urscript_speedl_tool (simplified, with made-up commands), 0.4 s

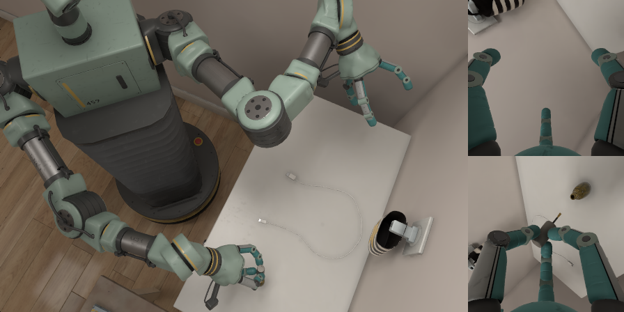R 42 945 21, 67 73 -9, -43 49 75, 16, tips 0 -18 146, 10 6 144, -15 10 146. L 330 781 400, 54 63 -57, -44 78 45, 134, tips 0 75 147, 65 -38 146, -65 -37 147. Camera 1111, -1 95 32, 100 1 0

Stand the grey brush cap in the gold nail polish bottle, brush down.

right: speedl(in_tool([0.059, -0.002, 0.058, -0.03, -0.03, 0.43]), a=5)
right: rq_move(253)
right: set_thumb([0.000, 0.000, 0.000])
right: set_index([0.000, 0.000, 0.000])
right: set_middle([-0.001, -0.003, 0.000])
left: speedl(in_tool([0.000, 0.000, 0.000, 0.00, 0.00, 0.00]), a=5)
left: rq_move(15)
left: set_thumb([0.000, 0.000, 0.000])
left: set_index([0.000, 0.000, 0.000])
left: set_middle([0.000, 0.000, 0.000])
